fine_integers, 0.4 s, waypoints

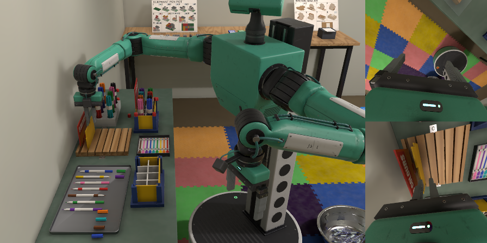R 642 -300 134, 0 0 -100, -92 40 0, 16. L 436 515 250, 0 0 -100, 0 -100 0, 110. Base. Camera 880 1067 850, -39 -79 -48, -90 44 0
64184,-30013,13409,-17198,26256,-11,1599,43629,51541,25025,31394,-16,-26,11000,0,0,0

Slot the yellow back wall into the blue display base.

64890,-32169,12784,-17395,26217,-84,1599,43612,51592,25018,31404,-15,-13,11000,0,22,5
